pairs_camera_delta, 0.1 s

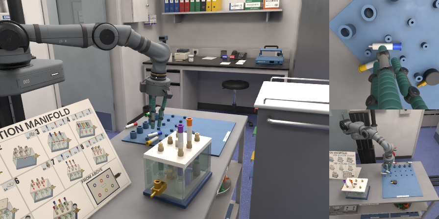R -43 61 1215, -9 93 35, 27 -31 91, 26. Base. Camera 509, -3 -95 -31

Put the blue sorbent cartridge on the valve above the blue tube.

position x=-1 y=-1 z=+24 rotation rx=-0.7 ry=-7.4 rz=-6.1 | base forward=+0 left=+0 turn_left=+0.0
